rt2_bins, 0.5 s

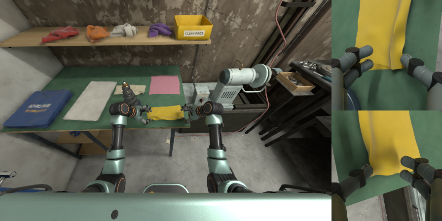R 561 -115 829, 44 45 -77, 89 -11 44, 40, tips 0 -29 145, 12 28 146, -12 28 147. L 555 109 825, 42 -47 -78, -90 -11 -42, 40, tips 0 29 146, 12 -28 147, -12 -28 147. Base. Head 0 52. Camera 129 0 1416, 62 0 -78, 0 -100 0

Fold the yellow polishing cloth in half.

0 128 128 132 128 128 128 174 128 128 128 128 128 128 128 128 128 128 128 132 128 128 128 175 128 128 128 128 128 128 128 128 128 128 128 128 128 128
